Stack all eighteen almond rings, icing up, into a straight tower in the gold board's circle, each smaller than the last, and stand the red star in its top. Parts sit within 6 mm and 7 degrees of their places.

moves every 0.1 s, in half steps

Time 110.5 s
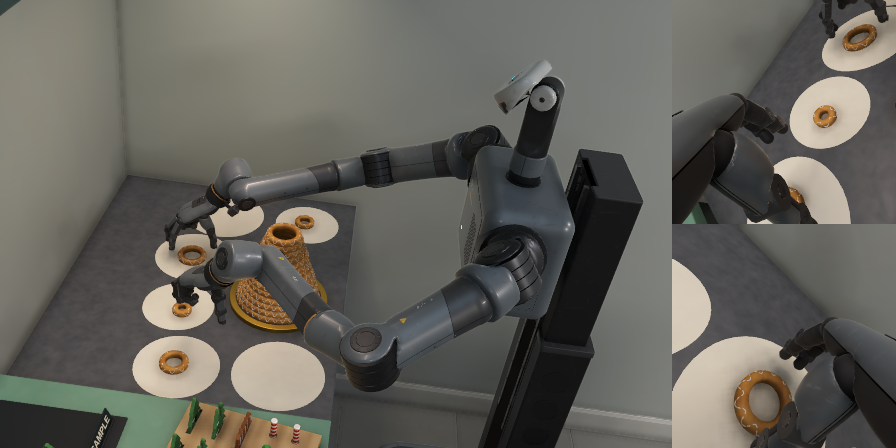C535 R437797639500600500400500491087t517495623i528598625m506599624r487540567e550739656 L454780558500600501582501443093t517508623i529399625m506398624r487460566e536727478

L451568443
L459562451e498510512
L470558463e498510512
L482546478
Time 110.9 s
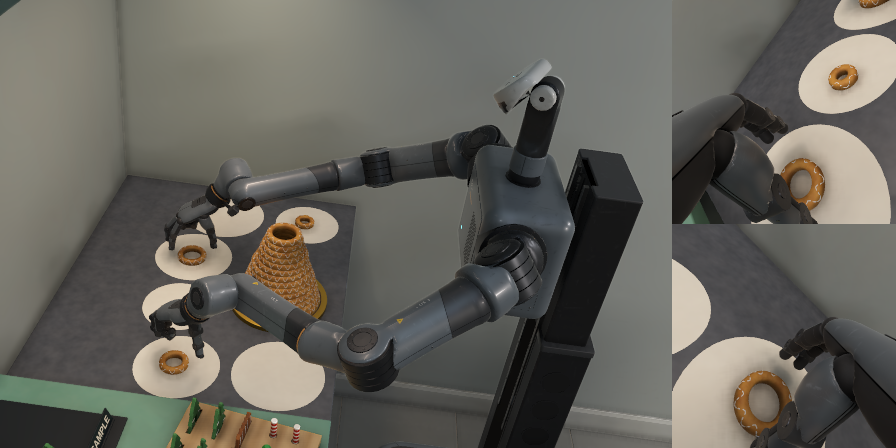C535 R437797639500600500400500491087t517495623i528598625m506599624r487540567e550739655 L444793547500600500582500443093t517508623i529399625m506398624r487460566e536730481

L493532489
L499514497
hold
hold
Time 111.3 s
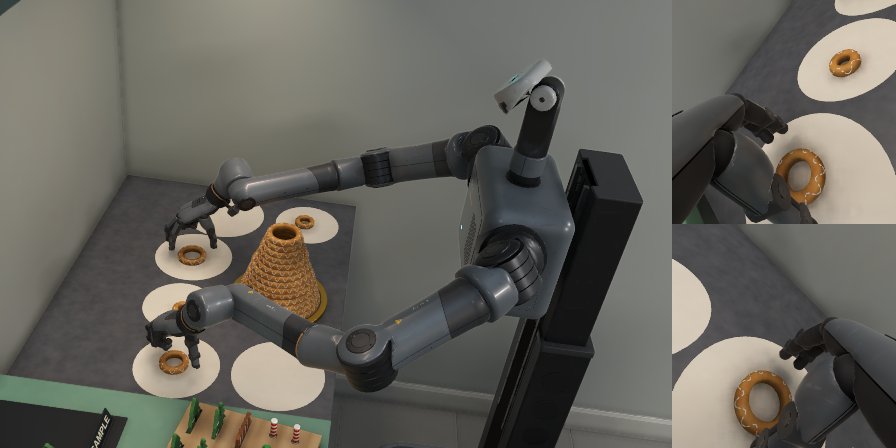C535 R437797639500600500400500491087t517495623i528598625m506599624r487540567e550739655 L443798546500600500582500443093t517508623i529399625m506398624r487460566e536732482

R501508498
R499516497
R499524497
R498524499
